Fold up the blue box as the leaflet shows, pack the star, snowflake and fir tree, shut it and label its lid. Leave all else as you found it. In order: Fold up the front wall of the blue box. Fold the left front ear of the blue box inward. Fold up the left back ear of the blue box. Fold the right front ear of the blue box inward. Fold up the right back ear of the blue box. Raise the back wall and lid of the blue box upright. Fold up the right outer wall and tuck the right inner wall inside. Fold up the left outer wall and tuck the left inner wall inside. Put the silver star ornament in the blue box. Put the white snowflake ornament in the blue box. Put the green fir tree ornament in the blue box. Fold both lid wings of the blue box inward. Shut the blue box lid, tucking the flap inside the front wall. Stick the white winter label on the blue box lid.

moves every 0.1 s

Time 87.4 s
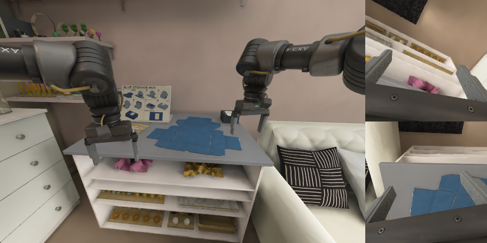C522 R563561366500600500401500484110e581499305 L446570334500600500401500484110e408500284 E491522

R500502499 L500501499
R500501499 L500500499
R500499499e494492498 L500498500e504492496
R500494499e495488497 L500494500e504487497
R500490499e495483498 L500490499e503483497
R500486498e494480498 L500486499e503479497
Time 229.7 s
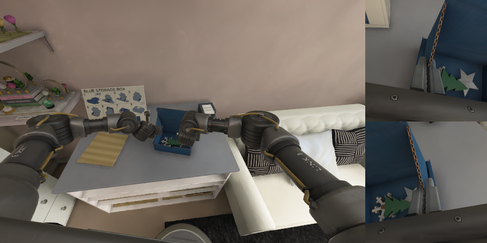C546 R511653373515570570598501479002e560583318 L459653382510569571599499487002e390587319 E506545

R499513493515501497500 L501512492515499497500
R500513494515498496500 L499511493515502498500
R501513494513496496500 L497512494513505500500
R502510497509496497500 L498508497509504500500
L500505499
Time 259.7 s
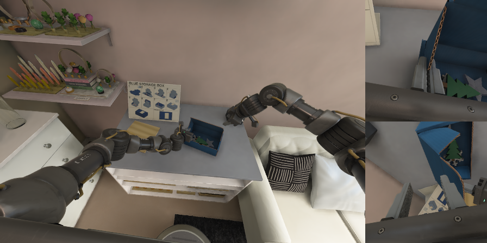C546 R567631380482588544451530418048e633576301 L517671397539542582590501456002e450607319 E506545

R458505518
R467510508
R478516497
R489523489
R494528488
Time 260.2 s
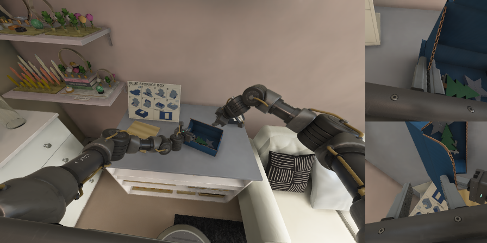C546 R552636381482588544451531419048e623578307 L517671397539541582590501456002e450607319 E506545

R498536492
R500544498
R503548504
R504545507e451509517
R504534507e451503519
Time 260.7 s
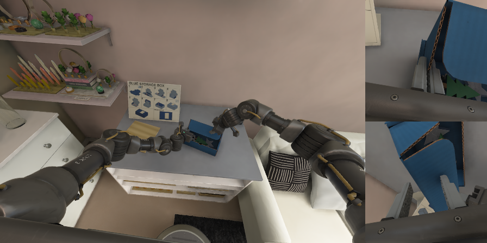C546 R551653381482588543451530418048e621587305 L517671397539541583590501457002e450607318 E506545

R503522504e453500519
R501507499
R500496495
R500495495500500500497
hold
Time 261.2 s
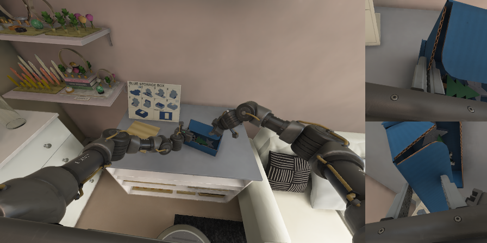C546 R551653379482588544451530418049e621587305 L517671397539541582590501457002e450607318 E506545

hold
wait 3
L501503501500500499517
hold
hold
hold
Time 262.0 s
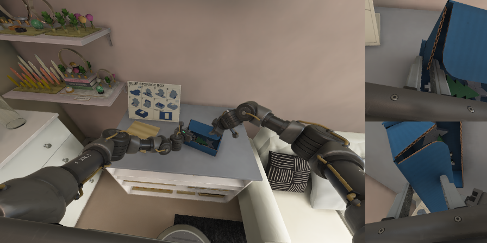C546 R551653379482588544451530418047e621587305 L517671397540541582590501456015e450607318 E506545

hold
hold
L499504496496499502500
L495505487490499504500
L492504480485498504481
L493504479483498501500
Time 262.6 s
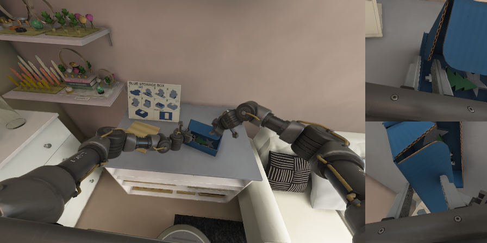C546 R551653379482588544451530418047e621587305 L515671392537551578591499458019e445604320 E506545

L498504481481496494500
L505505486480494486500
L509506489479492480500
L512507490479491477500
L511506490479491476500
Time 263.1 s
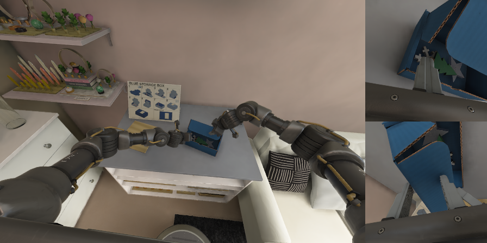C546 R551653379482588544451530418047e621587305 L516672384544564563590465472000e440605319 E506545

L511505490478491475500
L511504490478491475500
L512504489478491475500
L512504490479491476500
L511504490479491476500
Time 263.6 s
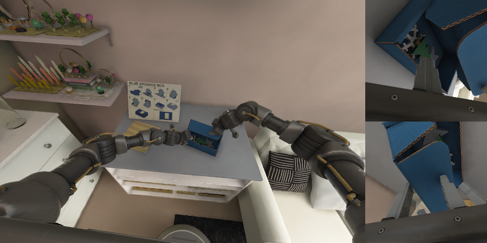C546 R551653379482588544451531418047e621587305 L521673379563562548568427505000e437611314 E506545

L510504492481492479500
L509504493485493483500
L507503496491496489500
hold
hold
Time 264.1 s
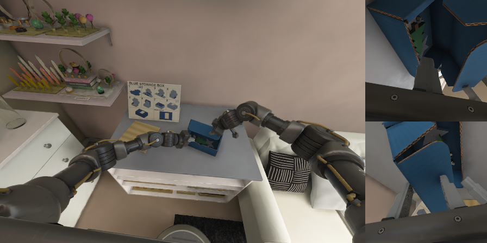C546 R551653379482588544451531418047e621587305 L524673375573554542547416527000e436616310 E506545

hold
L503510504499499500500
L504516506
L504519506500499501500
L503517503
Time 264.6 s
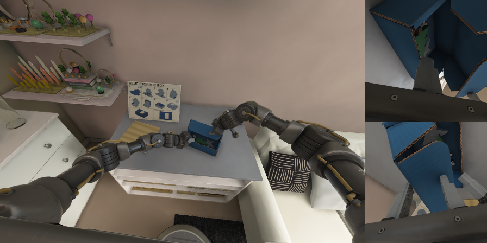C546 R551653379482588544451531418047e621587305 L525677377573554542547416527000e439617310 E506545

L502512501
L501511500
hold
hold
R503516504
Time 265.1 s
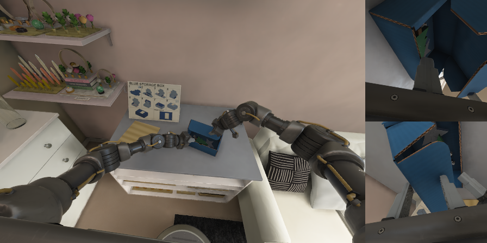C546 R551653380482588544451531418047e621587305 L525677378573553543546415527000e440617310 E506545

R502527504499501500500
R501539501
R500541499499501500500
R498540495
R498537493499501500521
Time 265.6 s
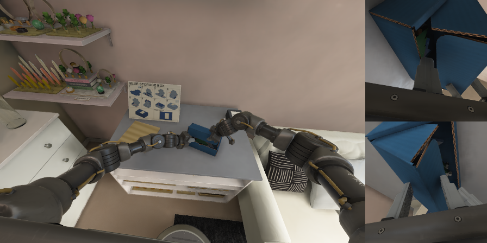C546 R550667378483588544450530419048e619594304 L525677378573553543546415527000e440618310 E506545

R498530492496500501500
R498523492493498501532 L501509500
R497519491490497501500 L500500498
R496520489488497501500 L497491496498501502500
R497521491488497500500 L493488499499503505500
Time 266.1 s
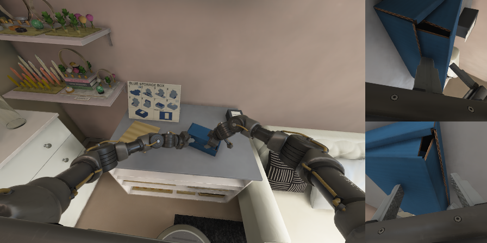C546 R548675372481593532453521414080e614597303 L524675376572555542548416527000e438617310 E506545

R497521493490498499500 L489489503501505508500
R499520495493499497500 L484494505502508512500e459473509
R500519497495499497500 L480496506502510515500
R501514498 L476495508502511516500
L475496508501511517500
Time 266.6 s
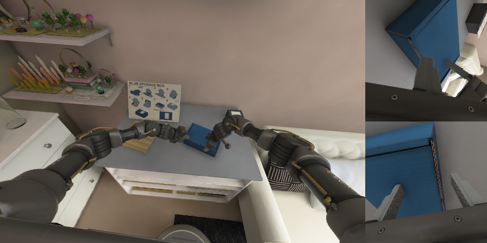C546 R547680371485596525455516412081e606597306 L514670378564568535568428516000e433605318 E506545

L476496508501511517500
R501507500498500501500 L476496508501512517500
L475496508502512517500
L475496509502511517500
L475496512502511517500
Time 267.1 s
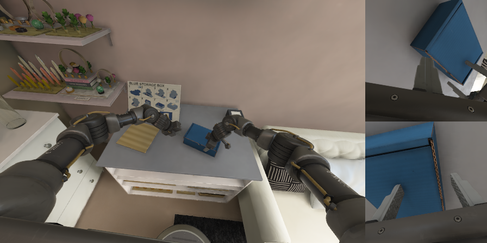C546 R547680371486596524455516412080e606597307 L501666382548583527587450498000e433591325 E506545

L475496515503512517500
L473496519504512516500
L474497522505512515500
L477498521505510512500
L483499517504508510500
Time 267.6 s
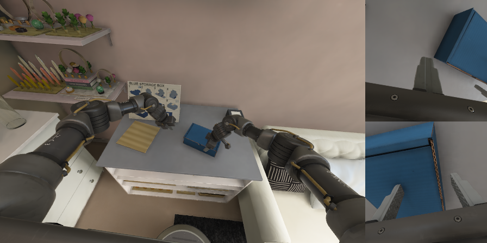C546 R547680371486596524455516412080e606597307 L488663390533591527594473478000e437580329 E506545

L492501510502505506500
hold
L502503502
hold
hold
R501500500
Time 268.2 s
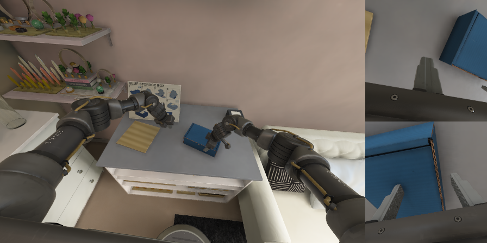C546 R547680371486596524455516412081e606597307 L486663392530591527594477475000e438578330 E506545

R501492500 L502504501
R501483501
R502479501
R503477499500498499500
R507477497500494498500e467476519 L502502500
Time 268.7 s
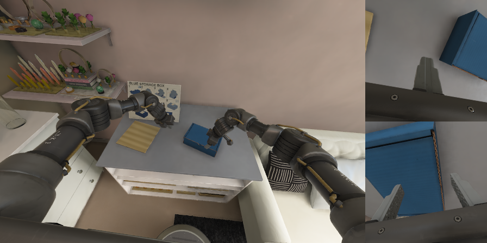C546 R547672370485596524456515411080e609593307 L486663392530591527594477475000e438578330 E506545

R512485493500487495500e468476519
R519493489500479492500
R524499485500472488500
R527498484500468487500
R529498482500466486500
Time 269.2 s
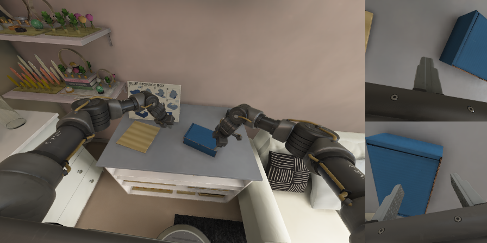C546 R557665364493598520499520402080e616586307 L486663392530591527594477475000e438578330 E506545

R529498482500466486500
R529499482500466485500
R529499484500466486500e473472519
R530499484500465486500e473470520
R531498484501465486500
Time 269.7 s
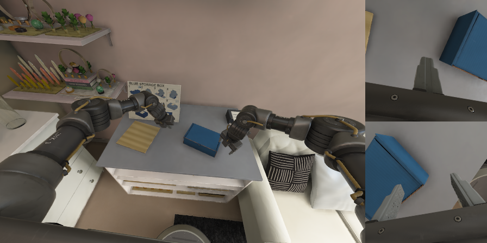C546 R570663355506598521558514419080e625577306 L486663392530591527594477475000e438578330 E506545

R529499484500466486500
R527499486500468486500
R523500489500473489500
R516502492500480492500
R510503497499489496500
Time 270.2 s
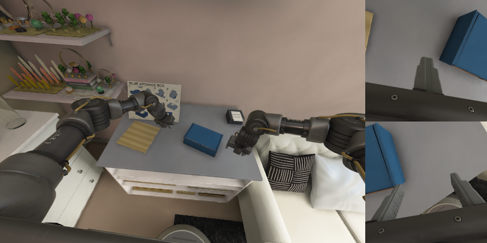C546 R580661348514595527587501451080e633572303 L486663392530591527594477475000e438578330 E506545

hold
hold
hold
hold
R501505501
B500500496
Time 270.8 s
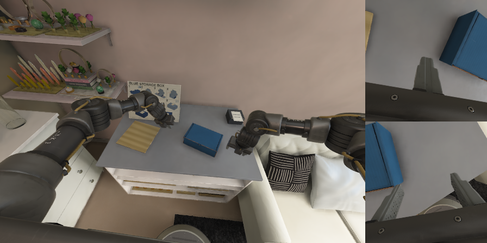C546 R581661348514595527589499454080e633572302 L486663392530591527594477475000e438578330 E506545

B500500485
B500500468
R504505502 L505503501 B500500450
B500500434
R502508505 L504507504 B500500427
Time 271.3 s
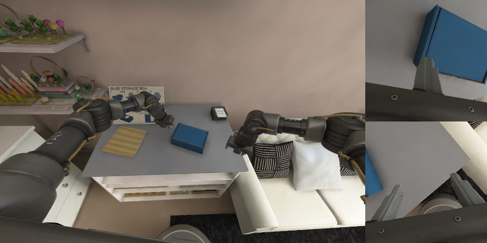C545 R578661353514595528589500454080e624574314 L482662397530591528594477474000e430581335 E506545

B500500425
L492515514 B500500429
B501500440
B501500452
L485496493 B500500465
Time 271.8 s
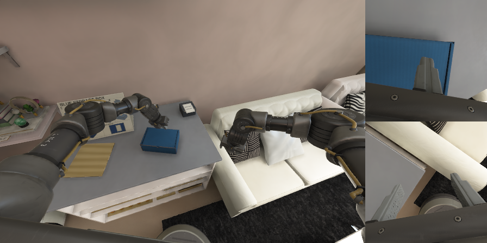C546 R563665348513596525589500454080e601574307 L468667392529592526594477475000e410582324 E506545

R486490488 L486493489 B499500482
B503500496
R498498499 L497498498 B514500501
B529500501
B542500501
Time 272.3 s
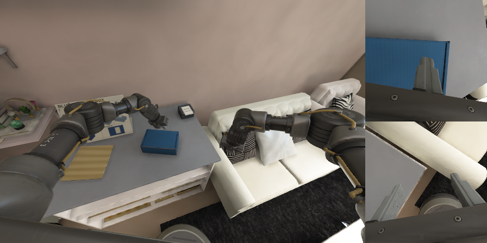C545 R570660354515595528589499455080e616574315 L475664398531591528594475475000e425583335 E506545

B551500502
B554500502
B552500501
R515513507 L515508516 B545500500
R506513506 L500512526 B535500500
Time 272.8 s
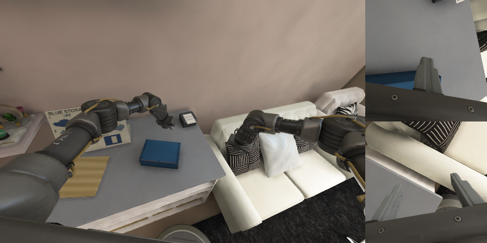C544 R584662358516595528585502447080e631576315 L488664398533591526592475471000e445583341 E506545

R492510505496489499500 L490512530500493502500 B523500501
R483505501496487498500 L476511529501491502500 B509500502
B500500512
R476486485501500499500 L485491481501502497500 B497500530
R479482479504503498500 L488485467 B498500549
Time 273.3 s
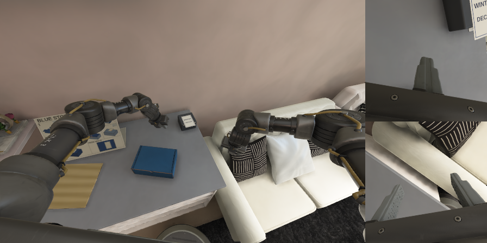C547 R566666343513596524590499456080e611574294 L470668388528592526595478477000e418582319 E506545

R488486478 L492485466502503497500 B499500561
R498492483 B498500563
L504496487 B497501559
B498501549
B500501534
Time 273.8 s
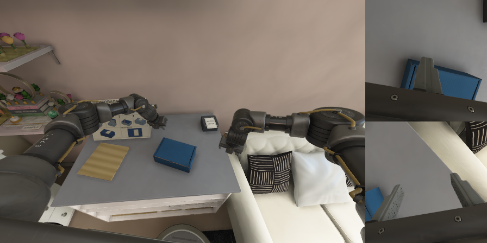C545 R563661351514595528589500455080e604574316 L468662395530591529594477475000e410583334 E506545

L498515518 B503501516
R500509513 L499512514
R503502500
hold
hold
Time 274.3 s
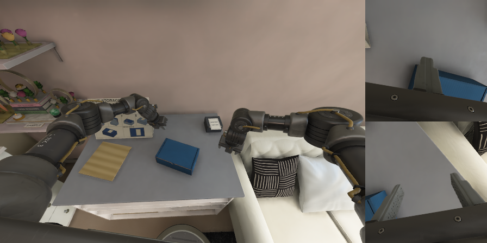C546 R563663350514595526589499454080e603573309 L468666393530592527594476475000e412582328 E506545

hold
hold
hold
hold
L502499498
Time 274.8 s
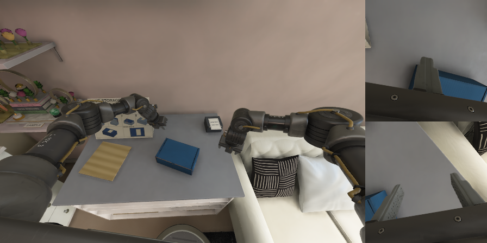C546 R563663350514595526589499454080e604574310 L468666393530592527594476475000e412582328 E506545

hold
R500501500501501501460 L500500499 B500500500
R497505510504504507500
R494509520509508514500
R493511529514514522500
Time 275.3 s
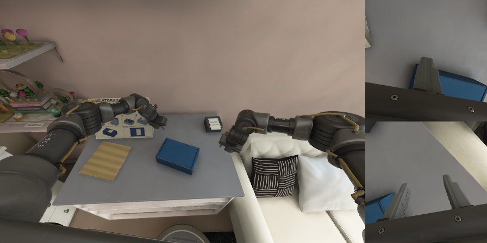C546 R562665354505594533585513449049e608576308 L468666394530591527594476475000e413582329 E506545

R492511534518517527500
R492510538520519530500
R492509540521520531500
R492509542522520531500e518534471
R493509542522520531500
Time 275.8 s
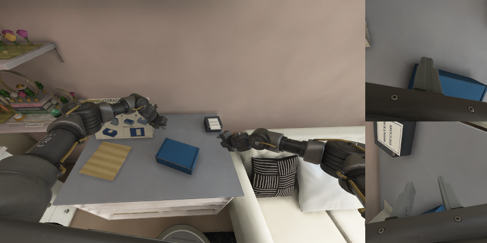C546 R557669373478574564546565440040e619592295 L468665394530591527594477475000e412582329 E506545

R494508540521519530500
R497507538520518528500
R503510540517514522500
R508514543514510516500
R512515542510505509500
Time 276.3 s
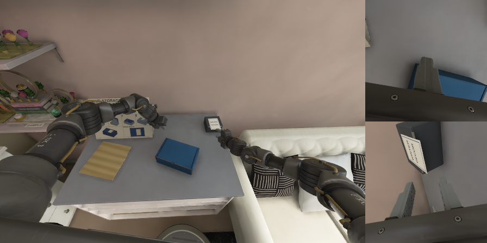C546 R557673391474546585506588454040e610611290 L468665394530591527594477475000e412582330 E506545

R512515535
R509509522503501501500
R504505508
hold
hold
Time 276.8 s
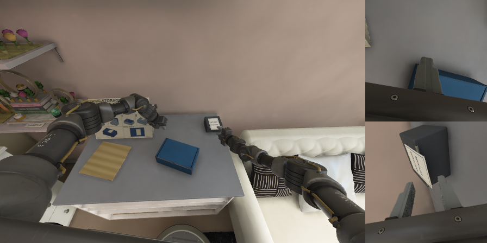C546 R561677400474541587502591458040e601615292 L468665394530591527594477475000e412582330 E506545

hold
hold
hold
R499500501
hold
